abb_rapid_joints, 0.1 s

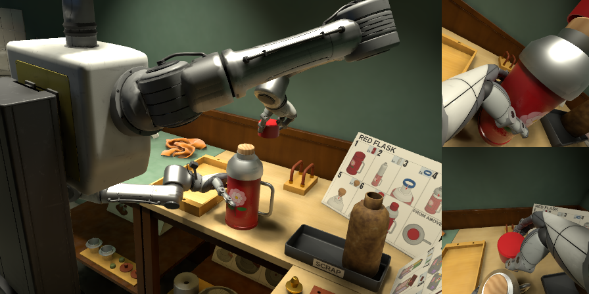R joints 101 65 -103 118 -133 45 -51, 615 -121 343, 17 50 -85, 95 -30 1, 59, tips 12 13 134, 27 88 135, 7 88 135, -11 47 60. L joints 6 14 -47 94 -19 -16 111, 549 -73 101, 19 -92 -34, -98 -20 0, 104, tips 9 11 132, 25 -111 134, 7 -111 136, -11 -109 132. Torso joints 850. Base. Camera -387 -760 752, 71 59 -38, 65 -76 3
T_ROB_R: MoveAbsJ [101.1,64.5,-103.3,118.0,-132.9,45.4,-51.5], vmax, fine, tool0;
T_ROB_R: g_MoveTo 58.9;
T_ROB_R: Set_thumb [12.4,12.7,134.0];
T_ROB_R: Set_index [26.7,88.0,135.4];
T_ROB_R: Set_middle [7.0,87.6,135.2];
T_ROB_R: Set_ring [-11.0,47.1,60.0];
T_ROB_L: MoveAbsJ [6.2,13.5,-47.2,93.8,-18.7,-16.2,111.3], vmax, fine, tool0;
T_ROB_L: g_MoveTo 103.7;
T_ROB_L: Set_thumb [8.6,11.3,132.1];
T_ROB_L: Set_index [25.3,-110.6,134.2];
T_ROB_L: Set_middle [7.1,-110.8,135.7];
T_ROB_L: Set_ring [-10.6,-109.5,131.9];
Set_torso [850.1];
Set_base [0.0,0.0,0.0];

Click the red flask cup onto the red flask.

T_ROB_R: MoveAbsJ [100.5,63.6,-101.0,124.6,-135.7,50.4,-46.9], vmax, fine, tool0;
T_ROB_R: g_MoveTo 44.0;
T_ROB_R: Set_thumb [17.4,60.7,119.1];
T_ROB_R: Set_index [23.2,61.5,130.4];
T_ROB_R: Set_middle [5.8,63.0,128.2];
T_ROB_R: Set_ring [-11.0,46.5,60.4];
T_ROB_L: MoveAbsJ [6.2,13.5,-47.2,93.8,-18.8,-16.3,111.3], vmax, fine, tool0;
T_ROB_L: g_MoveTo 90.8;
T_ROB_L: Set_thumb [7.6,-29.7,133.1];
T_ROB_L: Set_index [23.2,-73.2,136.2];
T_ROB_L: Set_middle [5.8,-89.7,135.7];
T_ROB_L: Set_ring [-10.4,-101.4,133.2];
